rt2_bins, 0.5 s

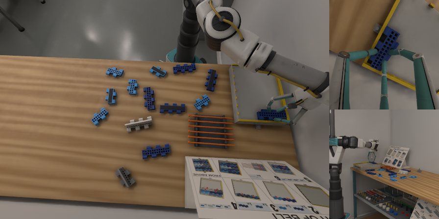R 733 -174 54, 0 -2 -100, -77 64 -1, 31, tips 0 -28 199, 17 9 199, -15 9 199. Base. Camera 610 -684 682, -27 20 -94, 60 80 0

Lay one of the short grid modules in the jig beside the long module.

0 126 127 146 128 128 128 209 128 127 128 127 128 128 128 128 128 128 128 128
